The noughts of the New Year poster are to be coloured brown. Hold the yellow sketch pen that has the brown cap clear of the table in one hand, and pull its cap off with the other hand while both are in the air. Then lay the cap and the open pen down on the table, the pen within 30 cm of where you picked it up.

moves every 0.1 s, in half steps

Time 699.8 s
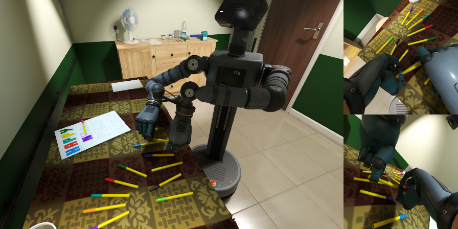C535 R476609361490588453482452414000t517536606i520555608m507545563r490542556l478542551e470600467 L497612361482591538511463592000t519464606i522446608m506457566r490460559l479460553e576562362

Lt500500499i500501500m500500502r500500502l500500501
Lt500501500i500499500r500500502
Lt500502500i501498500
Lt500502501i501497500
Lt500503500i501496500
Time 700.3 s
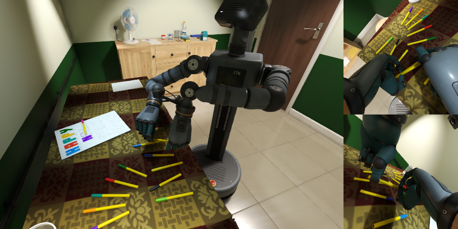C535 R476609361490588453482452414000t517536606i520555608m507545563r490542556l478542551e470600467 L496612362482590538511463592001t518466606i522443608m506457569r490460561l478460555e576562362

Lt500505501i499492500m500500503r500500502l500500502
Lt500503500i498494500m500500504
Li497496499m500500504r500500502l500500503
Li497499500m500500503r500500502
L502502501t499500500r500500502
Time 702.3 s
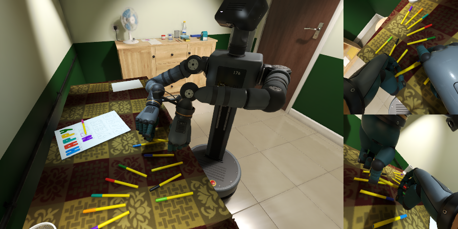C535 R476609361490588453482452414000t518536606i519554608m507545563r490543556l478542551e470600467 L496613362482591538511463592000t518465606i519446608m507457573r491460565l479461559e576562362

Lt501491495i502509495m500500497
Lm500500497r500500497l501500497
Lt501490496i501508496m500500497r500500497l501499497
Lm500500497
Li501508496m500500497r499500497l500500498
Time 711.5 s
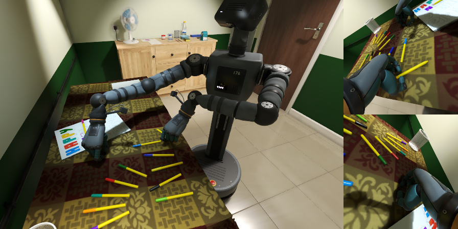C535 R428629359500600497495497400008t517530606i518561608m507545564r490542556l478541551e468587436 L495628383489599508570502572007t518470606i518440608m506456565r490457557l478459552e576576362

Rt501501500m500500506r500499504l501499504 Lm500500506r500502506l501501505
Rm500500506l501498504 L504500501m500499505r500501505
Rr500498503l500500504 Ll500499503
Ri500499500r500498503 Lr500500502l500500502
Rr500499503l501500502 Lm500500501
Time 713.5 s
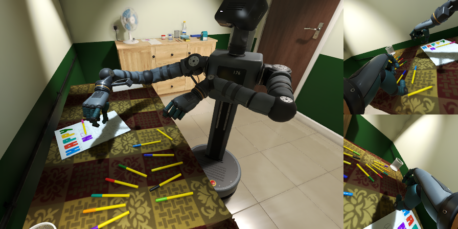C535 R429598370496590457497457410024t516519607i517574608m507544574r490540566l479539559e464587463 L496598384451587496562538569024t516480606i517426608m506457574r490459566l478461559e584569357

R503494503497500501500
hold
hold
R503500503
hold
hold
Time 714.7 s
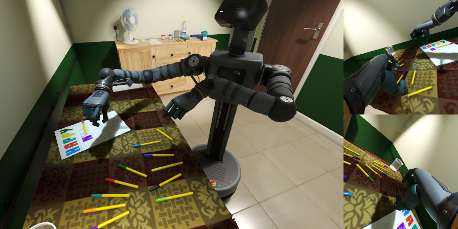C535 R429597370495590457497457410024t516519607i517574608m507544574r490540566l479539559e464586464 L496597384451587496562538569024t516480606i517426608m506457574r490459566l478461559e584569357

done
